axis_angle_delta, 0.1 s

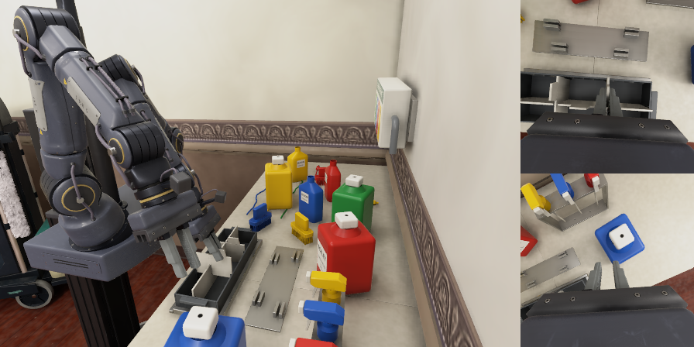R 438 -342 252, 35 -13 -93, -35 -94 0, 20. L 382 -103 102, 42 0 -91, 0 -100 0, 4. Base. Camera 707 -747 593, -28 89 -35, 96 28 -4

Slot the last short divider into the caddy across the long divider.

right position: 0.0 0.0 0.0
left position: 0.0 0.0 -0.5; rotation: 0.33 -0.66 -0.68 0.1; gripper: 0.0
base: 0.0 0.0 0.0
